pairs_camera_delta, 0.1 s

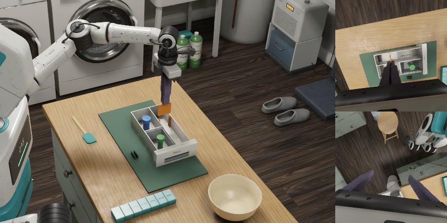R -225 414 1214, -5 78 62, 6 -62 78, 128. L -9 -41 2001, -5 78 62, 43 58 -70, 3. Base. Camera 1362, 5 -78 -62

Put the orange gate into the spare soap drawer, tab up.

R: position x=+0 y=+0 z=+0 | L: position x=+1 y=+4 z=+6 rotation rx=+0.4 ry=-0.6 rz=-0.8 grip=-3
